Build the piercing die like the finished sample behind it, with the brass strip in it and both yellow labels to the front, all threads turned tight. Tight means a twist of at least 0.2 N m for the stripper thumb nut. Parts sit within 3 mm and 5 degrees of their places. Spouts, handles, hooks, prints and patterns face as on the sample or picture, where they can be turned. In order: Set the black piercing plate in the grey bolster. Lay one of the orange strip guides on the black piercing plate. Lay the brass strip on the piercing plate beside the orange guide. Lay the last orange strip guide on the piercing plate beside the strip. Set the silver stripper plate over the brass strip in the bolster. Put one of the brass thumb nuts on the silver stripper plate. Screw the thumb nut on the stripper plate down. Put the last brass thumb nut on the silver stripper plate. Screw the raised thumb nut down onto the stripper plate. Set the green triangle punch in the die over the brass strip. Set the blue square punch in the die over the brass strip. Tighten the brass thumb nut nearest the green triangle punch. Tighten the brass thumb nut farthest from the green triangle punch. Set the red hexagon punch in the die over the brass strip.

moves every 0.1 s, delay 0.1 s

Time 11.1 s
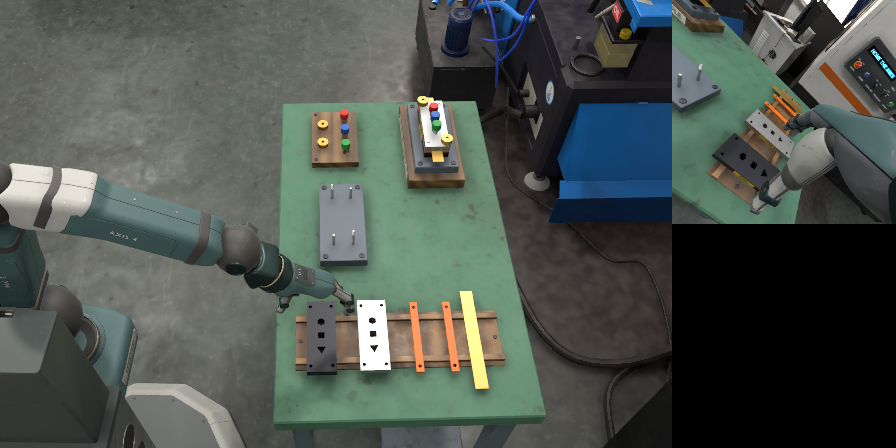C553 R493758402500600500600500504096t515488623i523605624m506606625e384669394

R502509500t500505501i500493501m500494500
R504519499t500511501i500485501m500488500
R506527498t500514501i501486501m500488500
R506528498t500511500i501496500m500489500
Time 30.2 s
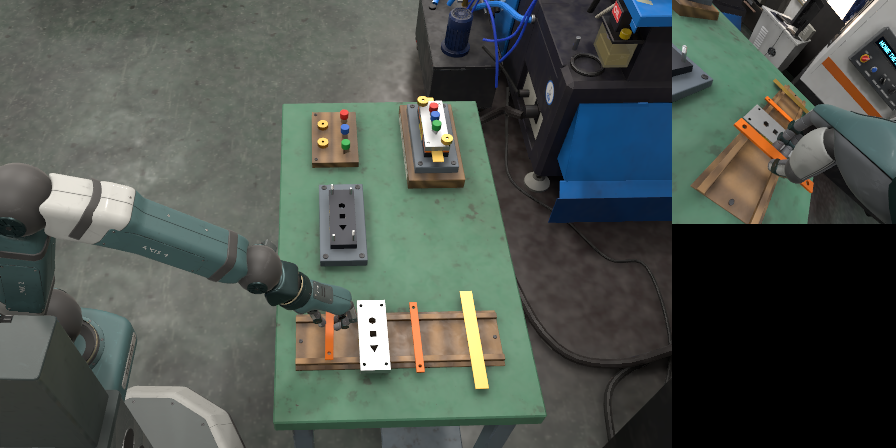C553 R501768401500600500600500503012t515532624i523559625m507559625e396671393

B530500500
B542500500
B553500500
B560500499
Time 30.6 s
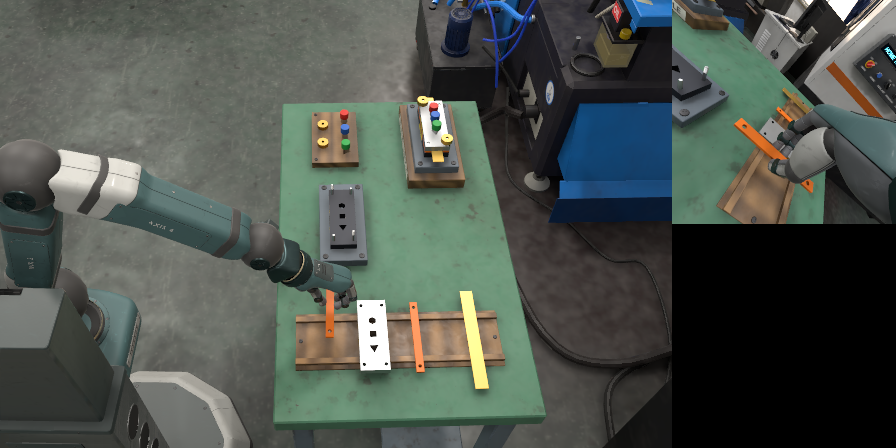C553 R501768414500600501600500503012t515532624i523559625m507559625e396671404

B565500499
B566500499
B566500500
B563500500
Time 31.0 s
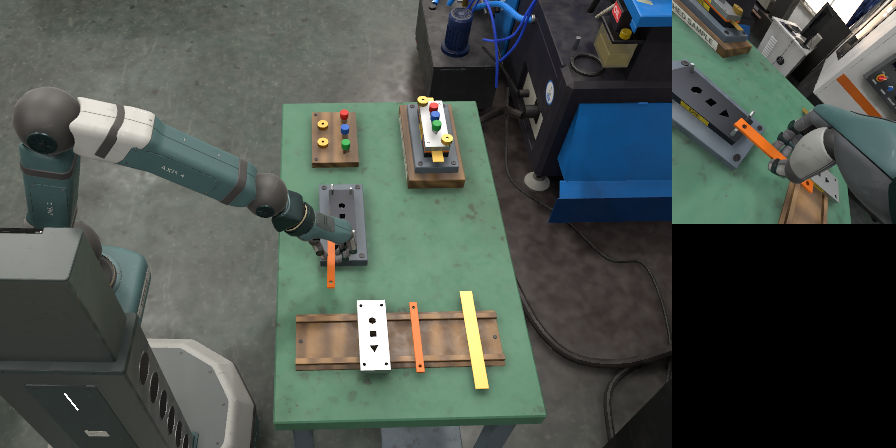C553 R501768441500600500600500503012t515532624i523559625m507559625e397671430

B557500500
B548500500
B538500500
B526500500
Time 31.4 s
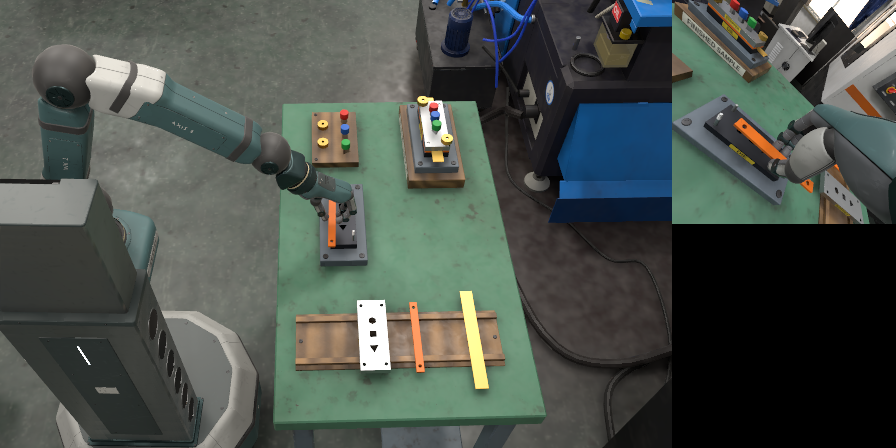C553 R502768464500600500600500503012t515532624i523559625m507559625e397671454

B513500499
hold
hold
hold
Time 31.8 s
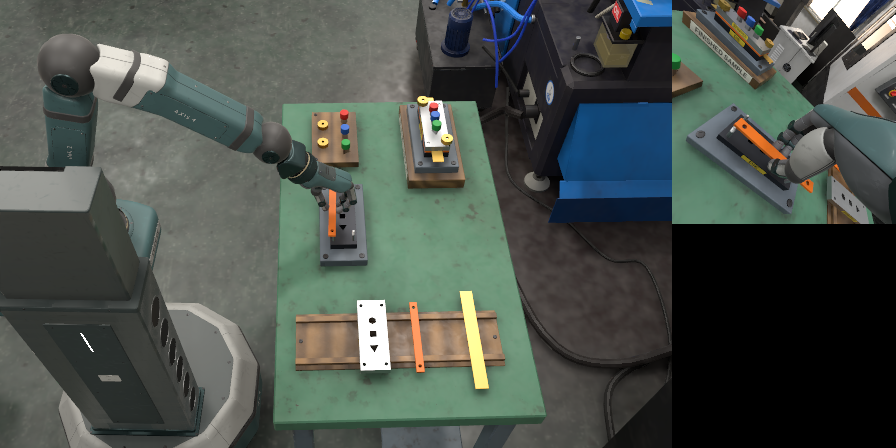C553 R502768468500600500600500503012t515532624i523559625m507559625e397671461

hold
hold
R500502503500499499500
R500504506499498499500
R500505507499497499500
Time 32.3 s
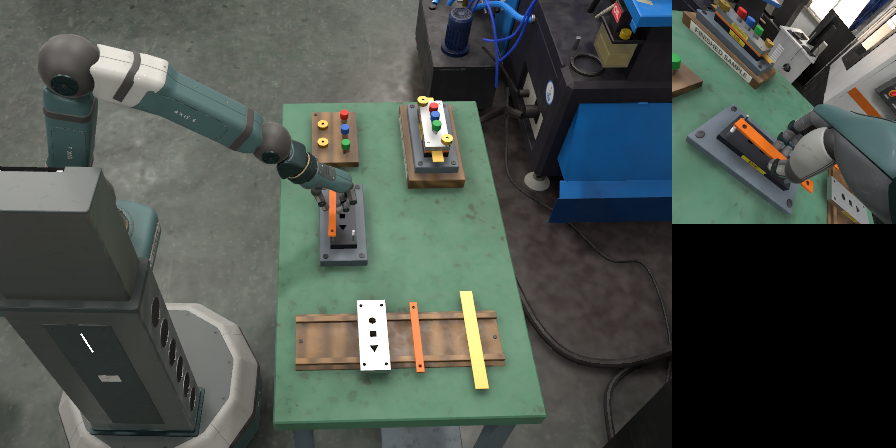C553 R502769469501600500600499504012t515532624i523559625m507559625e397671461

R501504505499498499500
R501504503500499499500
R500504502
hold
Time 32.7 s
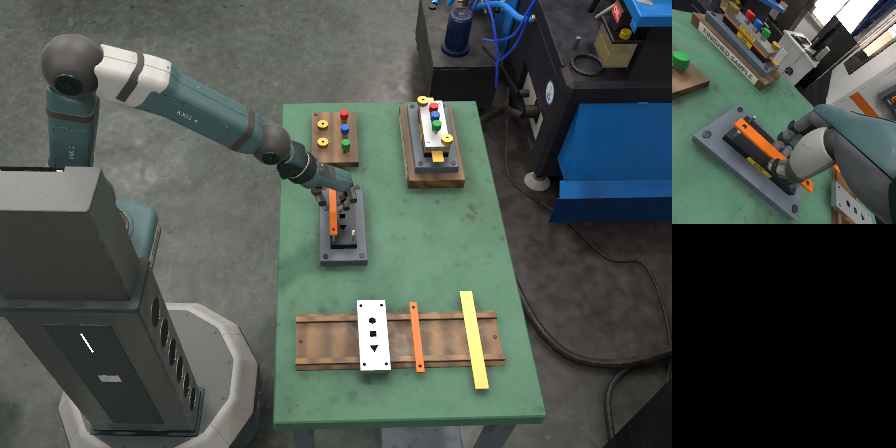C553 R502771471502600499600498506012t515532624i523559625m507559625e398671462

hold
hold
R500504500
R500508500
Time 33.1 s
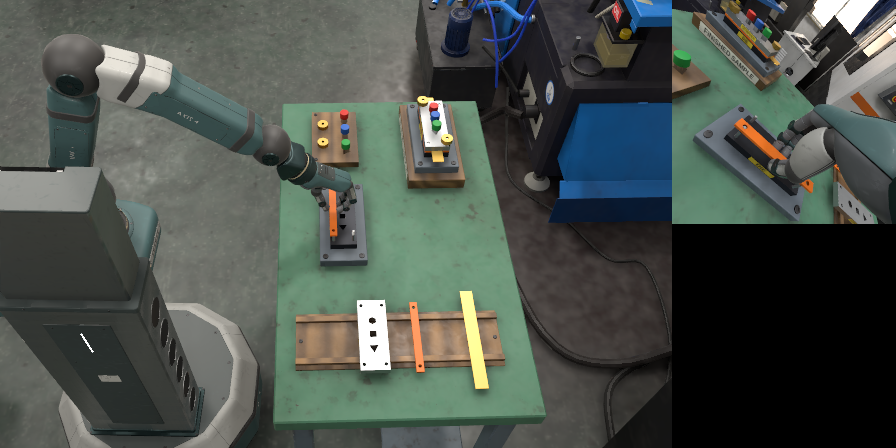C553 R502771471502600500600498506012t515532624i523559625m507559625e399671462

R500508500
R500506500
Rt501504499m499497498
hold
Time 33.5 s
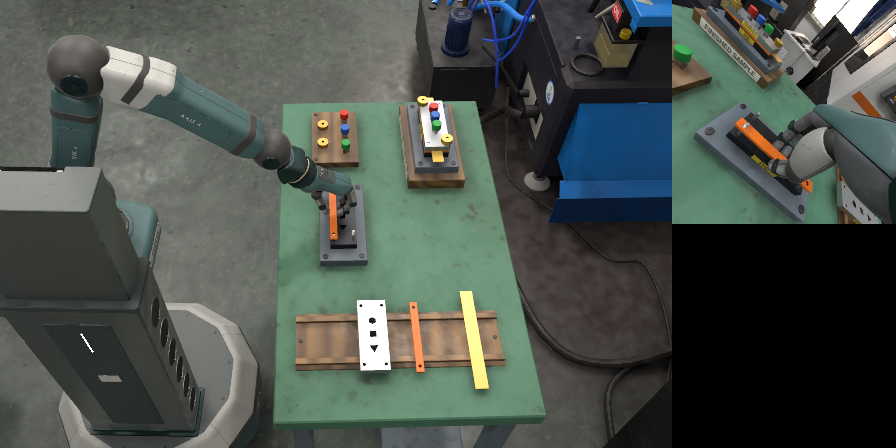C553 R502774471502600500600498506012t515532624i523559625m507559625e400672462

hold
hold
R500503500
R500506500
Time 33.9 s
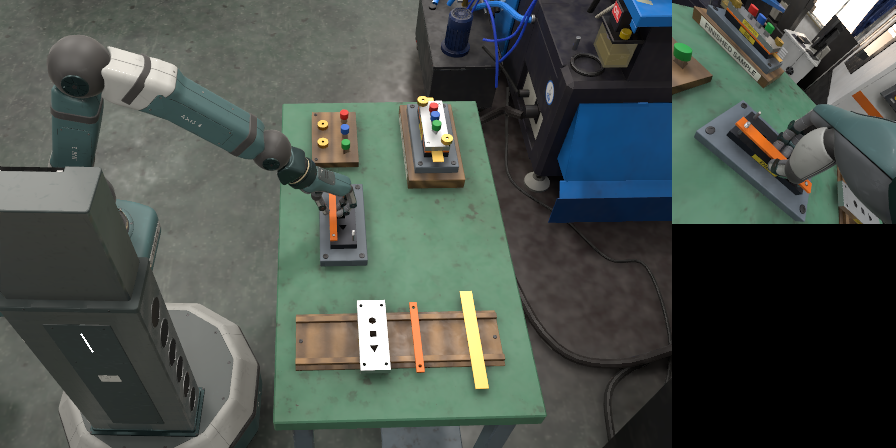C553 R502775471502600500600498506012t515532624i523559625m506559625e400672462

R500507500499499501500
R500506500t501503499i500499499m500498499
R500504500t500501500i500499500m500499500
Rt500499500i500501500m500501500
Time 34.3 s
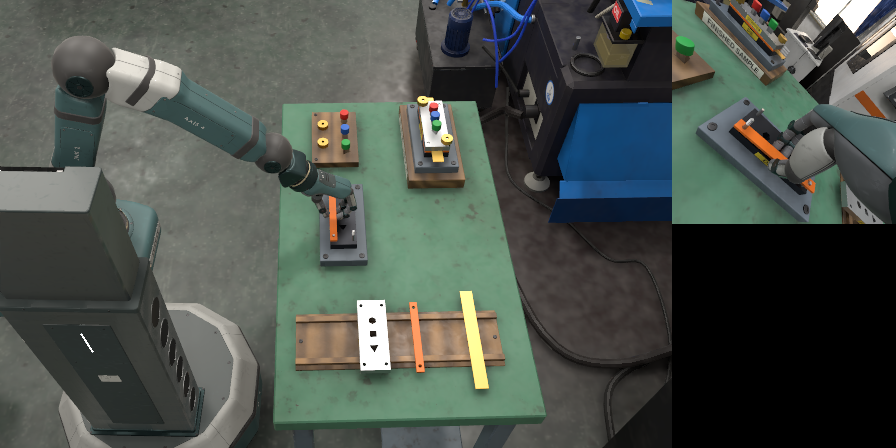C553 R502777471501600499600499507012t515532624i523559625m506558625e402672462

Rt500497500i500504500m500504500
Rt500496500i500505500m500505500
Rt500497500
Rt500499500i500504501
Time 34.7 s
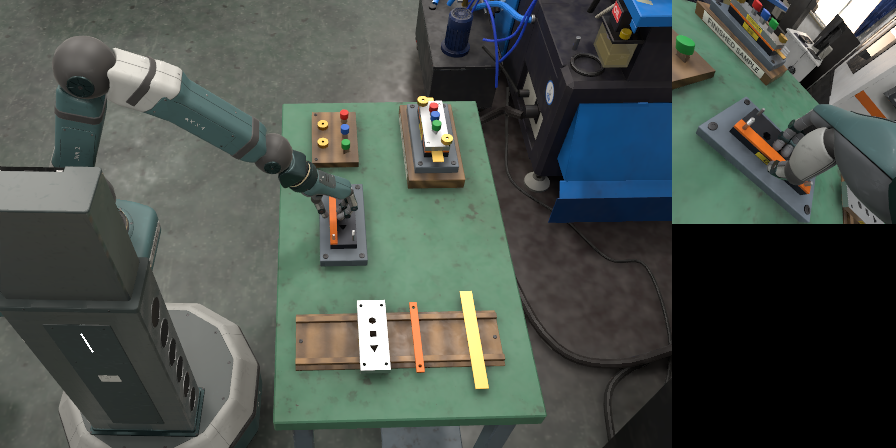C553 R502777471502600499600498507017t515529624i523561625m506562625e402672462

Rt500501500i500504501
hold
Ri501505501
hold
Ri501505502
hold
R500500499
R500493499
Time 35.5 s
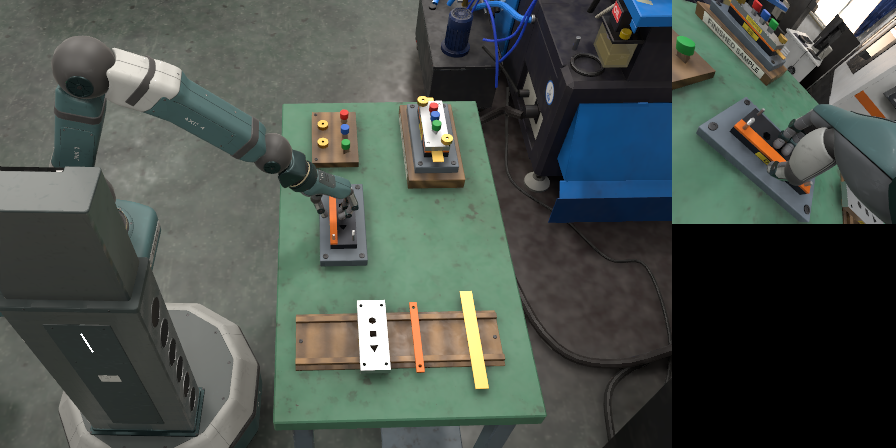C553 R502777471502600499600498507020t515529624i523564626m506564625e402672462

R500486499
R500483500i500501499m500501500
R500485500t500499500i500499499m500502500
R500491500
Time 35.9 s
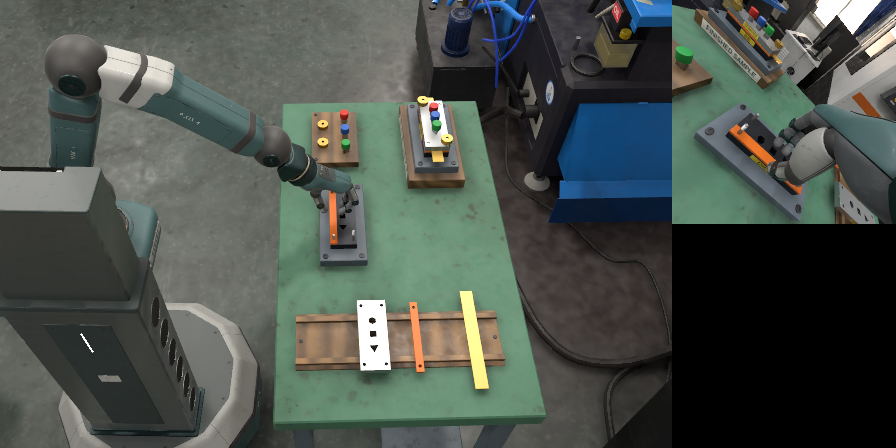C553 R502772471502600499600499507022t515529624i524567626m506564625e399671462

hold
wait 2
Rt500499500i500502500
Rt500491502i499511502m500493496
Rt500477502i497525502m499482478
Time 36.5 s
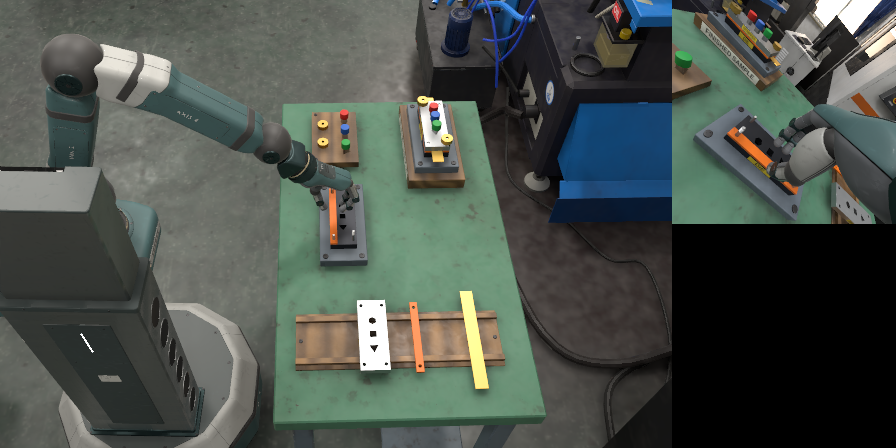C553 R502770471501600499600499507024t515527624i524568626m506565625e398671462

Rt500469500i494530499m500480462
Rt500470497i495527496m501487462
Ri494515496m501497474
Rt500490498
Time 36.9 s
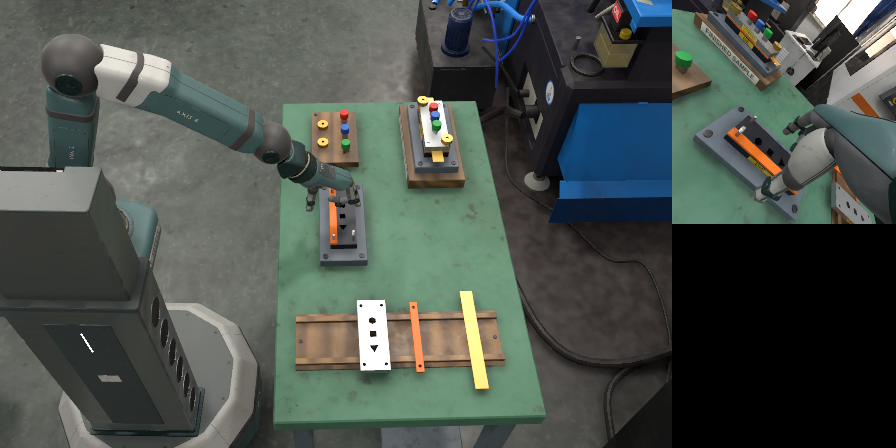C553 R502770471501600499600499507064t515494625i518602625m506544583e398671462

Ri498502499m500500494
hold
R503500500t500511501i500488501
R515502500500501500500t500516500i500483498
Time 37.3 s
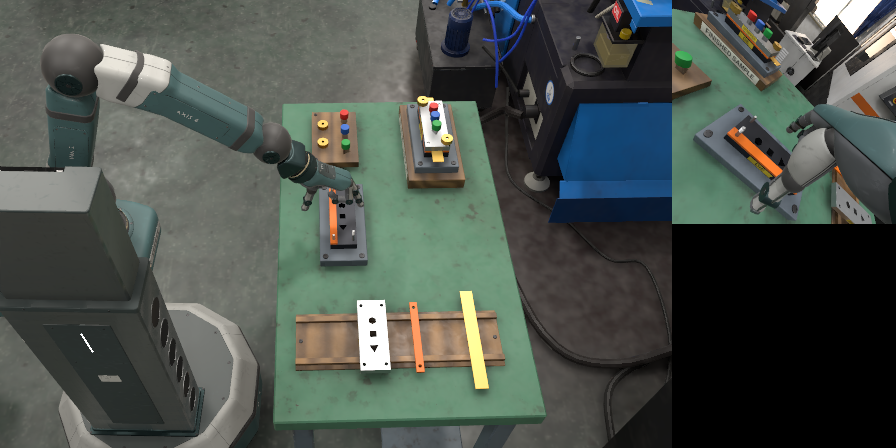C553 R502770471501600499600499507071t515488623i515605624m506544574e398671462

R529503499t500515498i500485496
R543505498500501501500t500511492i500485483
R552505498500501500500t501513484i501488485
R556506498500502500500i501490490
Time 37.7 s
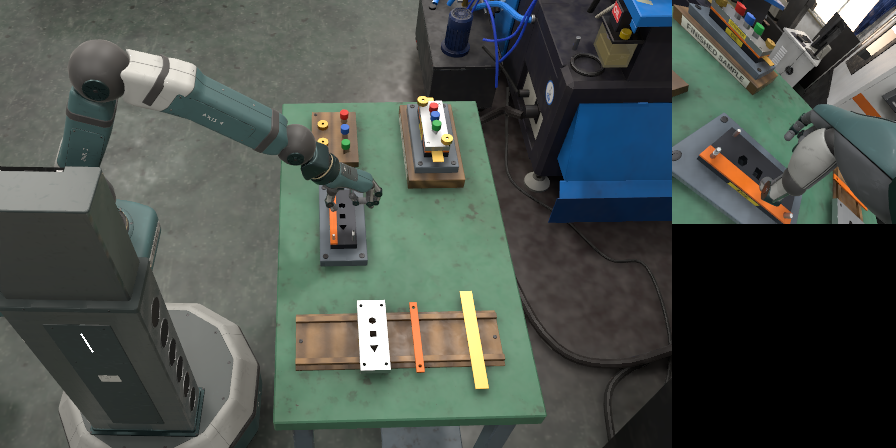C553 R515772471500600499600500506039t515508619i515580614m506544574e408674462

R556506497t501511490i501497497
R555505497500501499500t500504496i501496499
R555505498500501499500t500504499i500497500
R556506498t500501499i500498499
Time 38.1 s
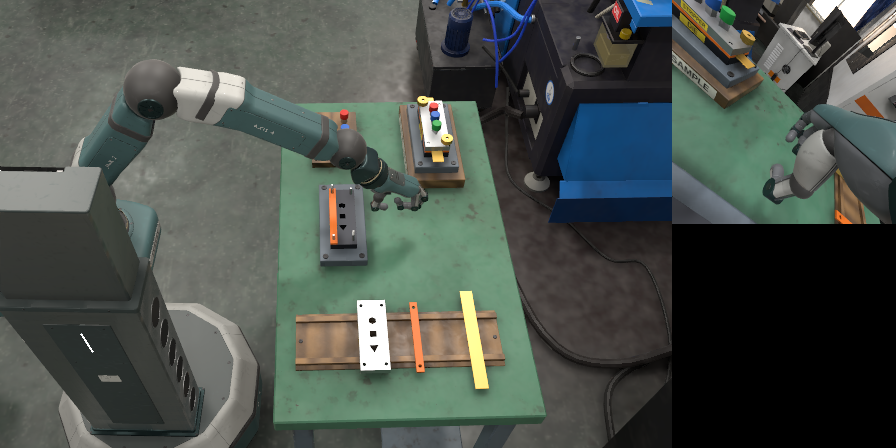C553 R539774470500600499600500505024t517519606i517573607m506544574e427684462

R556506498500501499500t500507498i500494498m500500497
R555505497501501499500t500501500i500498500m500500499
R550504497t500504499i501494499m500500498
R539504498500501499500t500498501i499503501m500500502
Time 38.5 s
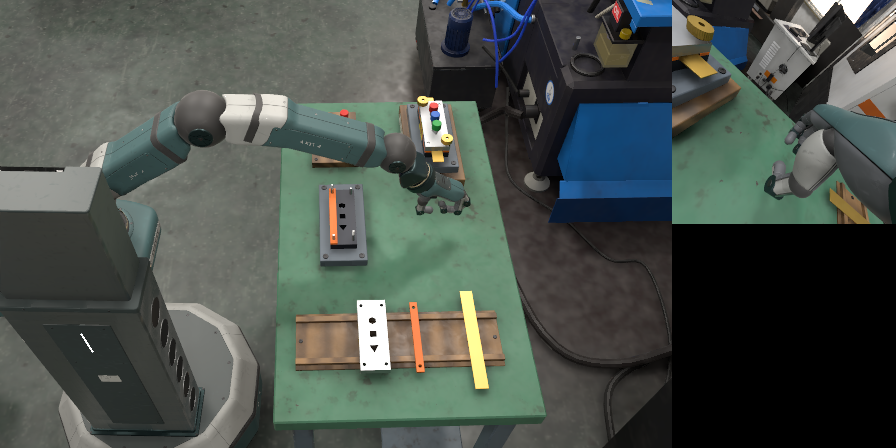C553 R562776469499600500600501503018t516523606i517569607m506544573e445701462

R526503499
R513501499
hold
R501499500
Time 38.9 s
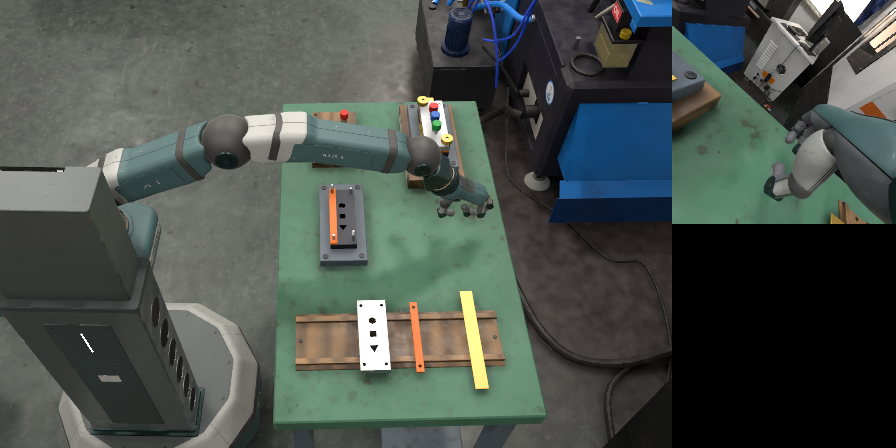C553 R571777469500600500600500503021t516522606i517572607m506544574e454715462

hold
hold
B499500500
B493500500
B481500500
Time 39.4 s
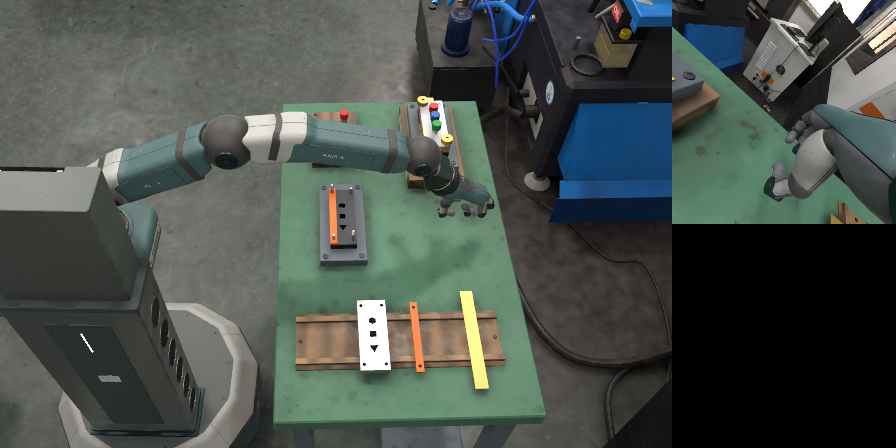C553 R571777468500600500600500503021t516522606i517572607m506544574e454715461

B467500500
B456500500
B447500500
B440500500
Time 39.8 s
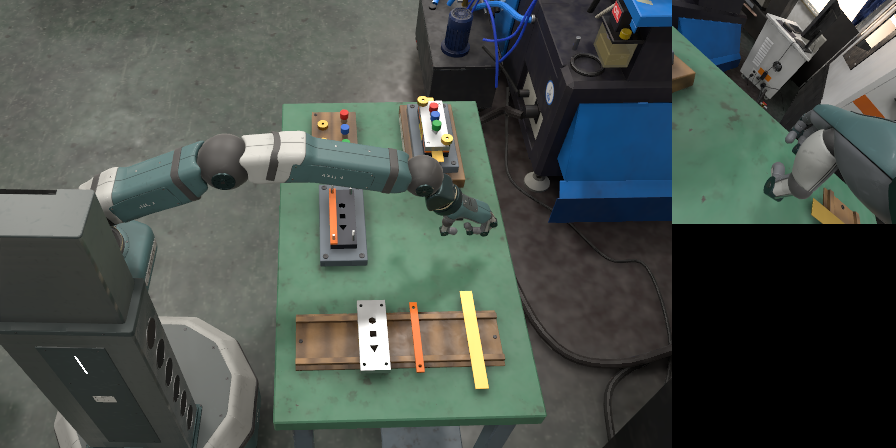C553 R571777454500600500600500503021t516522606i517572607m506544574e454715450

B435500500
B433500500
B435500500
B438500500
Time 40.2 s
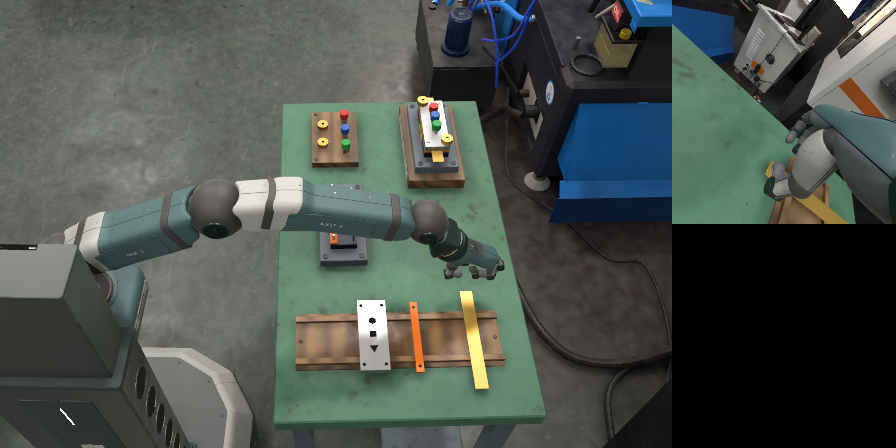C553 R571777427500600500600500503021t516522606i517572607m506544574e454715424

B445500500
B454500500
B466500500
B478500500
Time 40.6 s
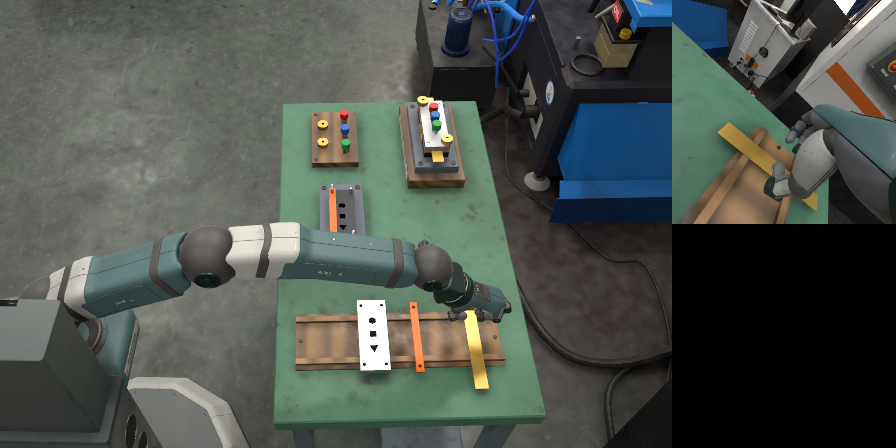C553 R570777405500600500600500503021t516522606i517572607m506544574e453715400

hold
hold
hold
hold
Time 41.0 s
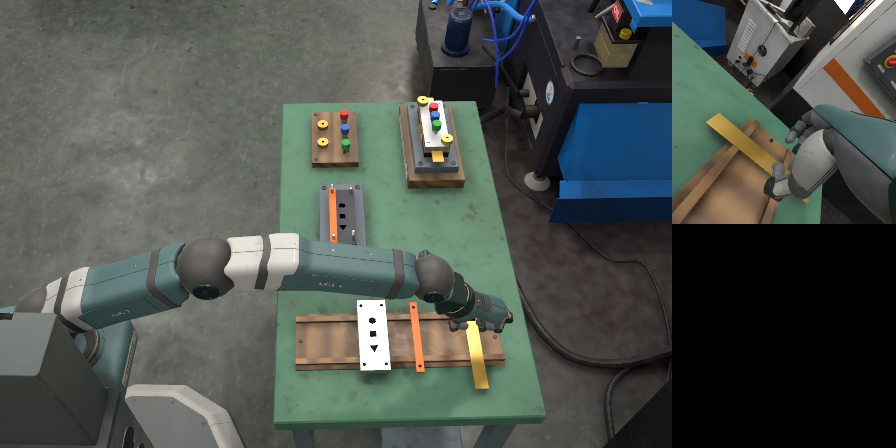C553 R570777402500600500600500503021t516522606i517572607m506544574e453715395

hold
hold
hold
hold
R500509500
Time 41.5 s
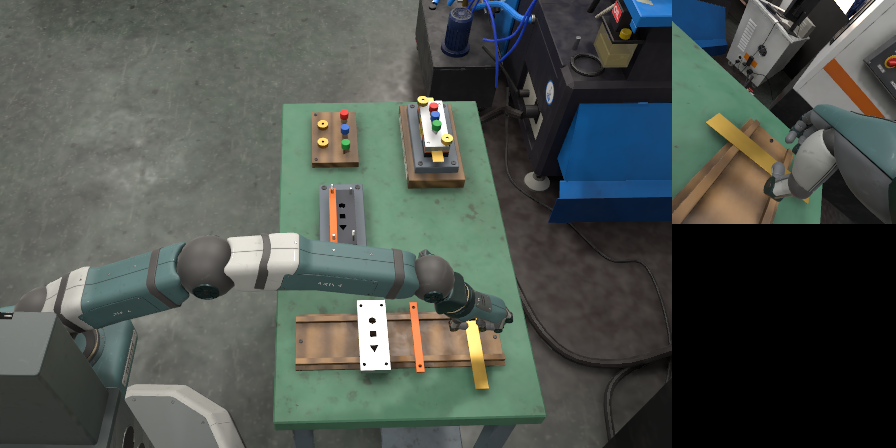C553 R570777401500600500600500503021t516522606i517572607m506544574e453715395

R501518501
R501522501
R500519501
R500516500
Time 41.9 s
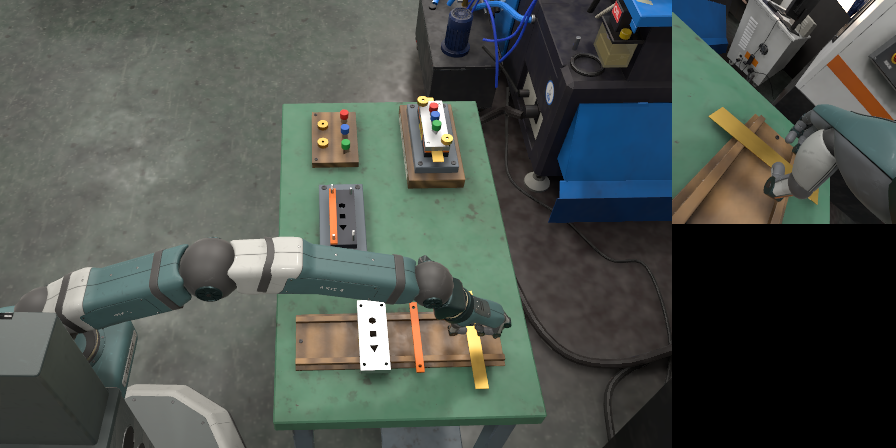C553 R570783402500600500600500503021t516522606i517572607m506544574e454717395

R500514500
R500510500
hold
hold
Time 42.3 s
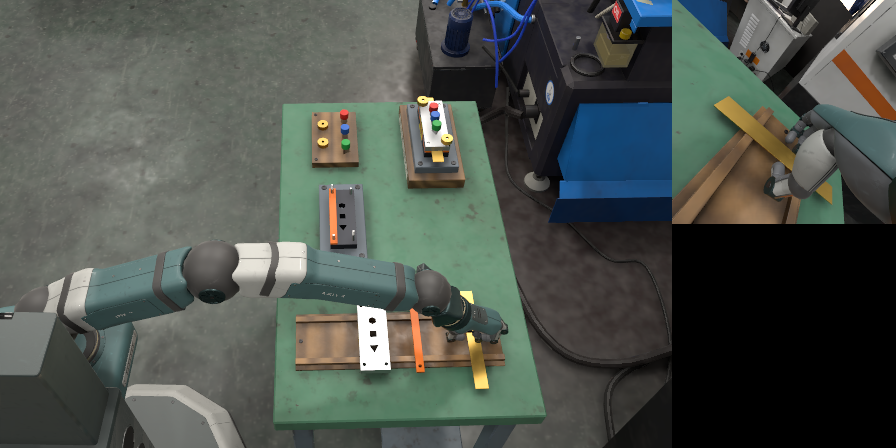C553 R570789402500600500600500503021t516522606i517572607m506544574e455718395

Rt501505500i501495500
hold
Ri501495500
Ri500495500
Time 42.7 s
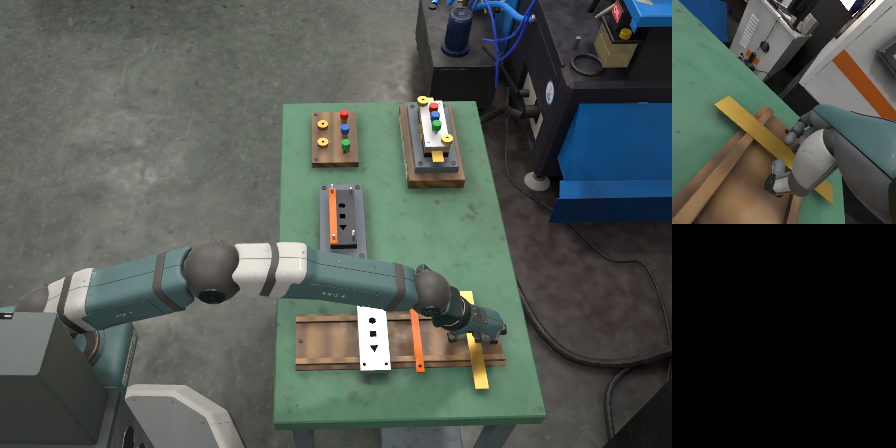C553 R570789402500600500600500503014t517526606i518567607m506544574e455718395

Rt500501500i500495500
Rt500502500i500495500
Rt500503500i500501500
Rt500501499i500499499m500500499
Rt500502498i500497498m500500497
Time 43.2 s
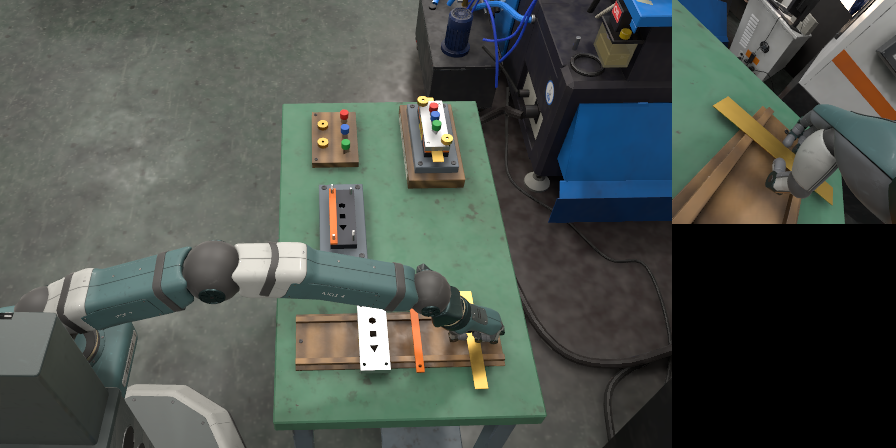C553 R570789402500600500600500503011t517528607i518564608m506544574e455718395

Rt500501499
Rt501502499i501496499m500500497
Rt500502500m500500497
Rm500500497
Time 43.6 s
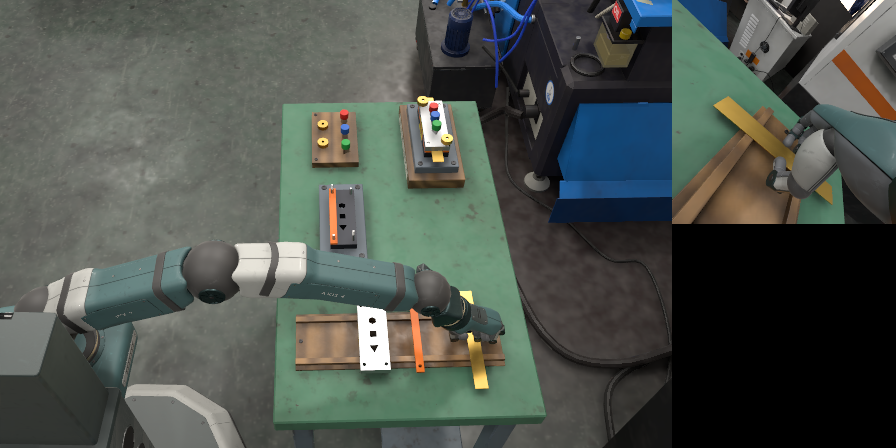C553 R570789402500600500600500503010t518529606i518563607m506544570e455718395

R500500500
R500496500
R499490500
R494479500
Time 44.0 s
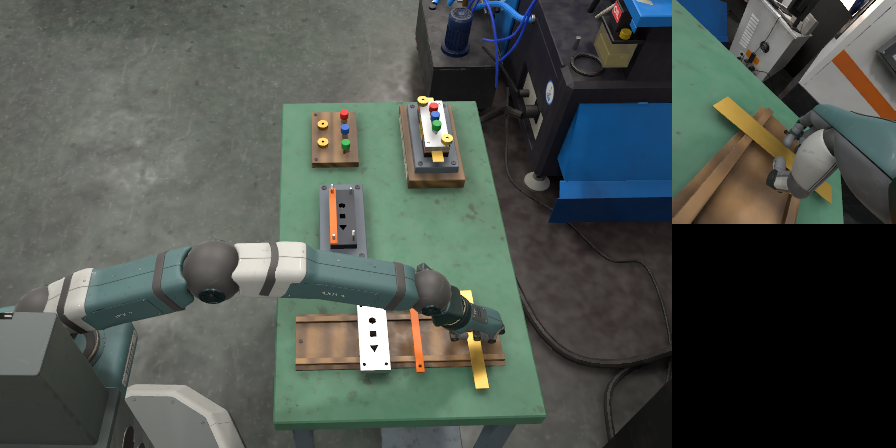C553 R570788402500600500600500503010t517529607i518563608m506544568e455718395

R485473500
R469477500
R454486499500500500500
R446491499
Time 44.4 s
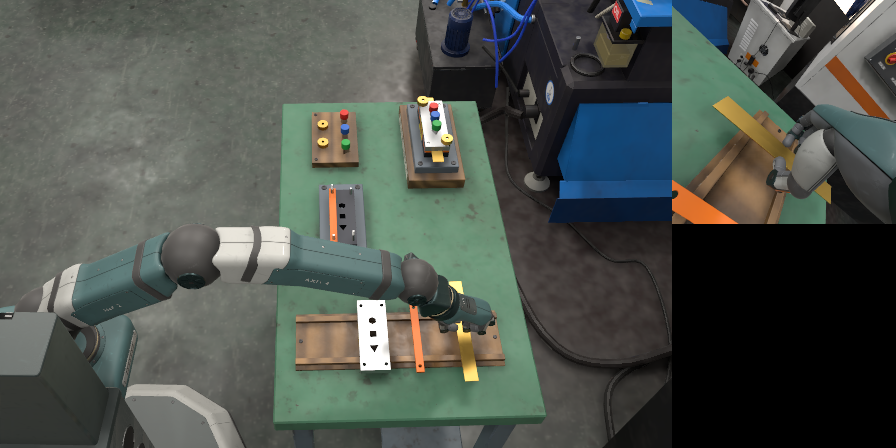C553 R561779402501600500600499503010t517529607i518563608m506544568e449707395

R444492500
R444492500
R445492500
R445492499
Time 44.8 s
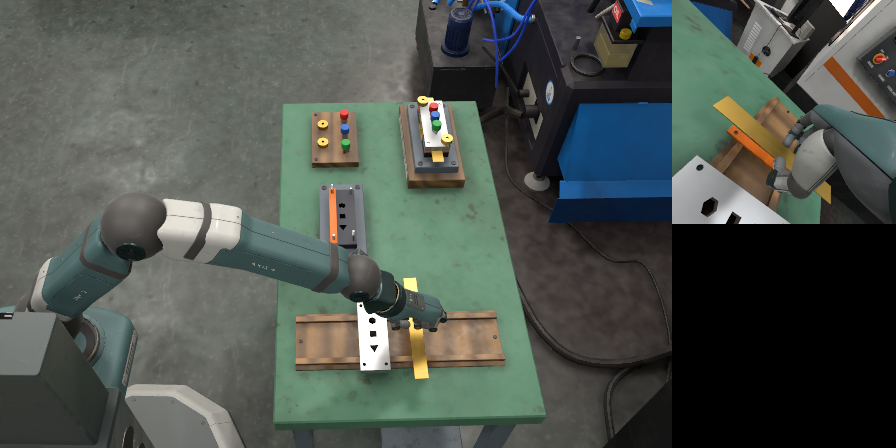C553 R538776401501600500600499503010t517529607i518563608m506544568e431688395

R446493500
R447493500
R450493500
R461494500
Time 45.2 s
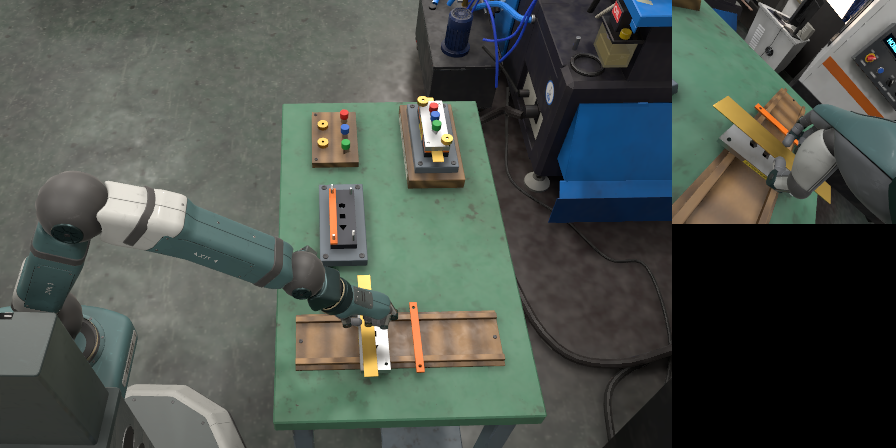C553 R513773401501600500600499503010t517529607i518563608m506544568e408675394

R474496500
R487498500
hold
hold
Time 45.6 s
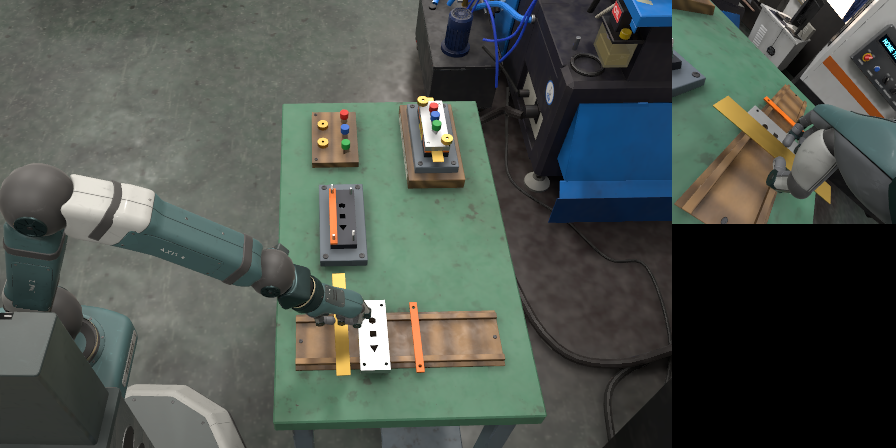C553 R506772401501600500600499503010t517529607i518563608m506544568e402672394

R501500500
hold
B506500500
B517500500
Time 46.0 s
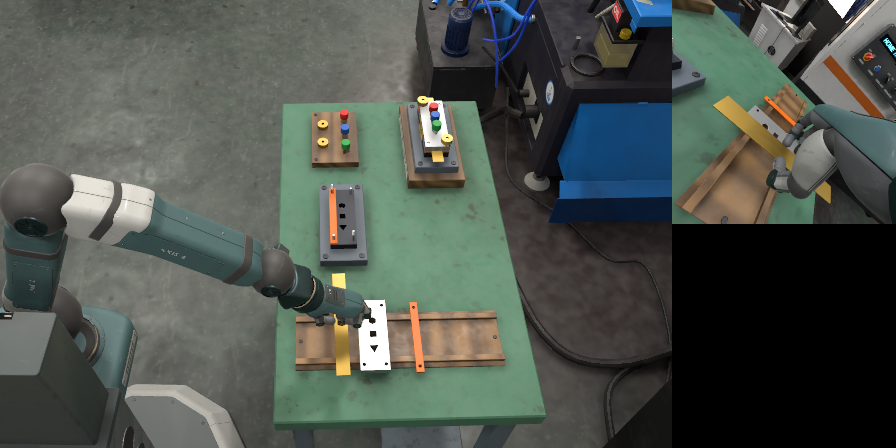C553 R506772401500600500600500503010t517529607i518563608m506544568e402672394

B530500500
B540500501
B550500501
B558500501
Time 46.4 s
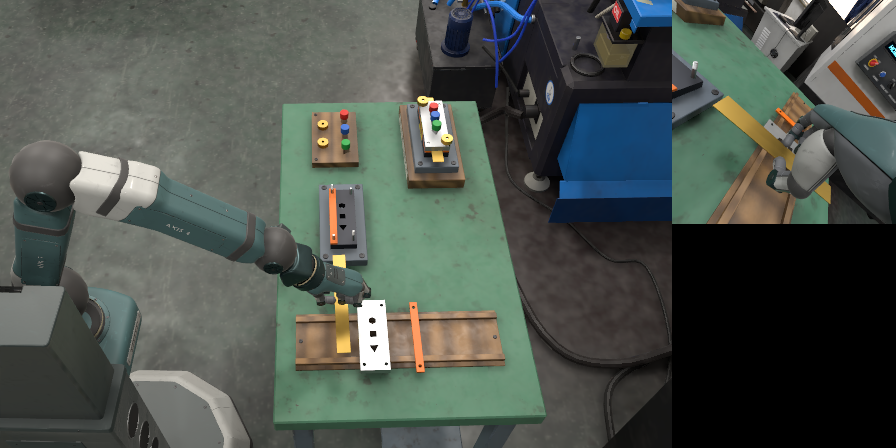C553 R506772414500600500600500503010t517529607i518563608m506544568e402672405

B564500501
B567500501
B567500501
B566500501
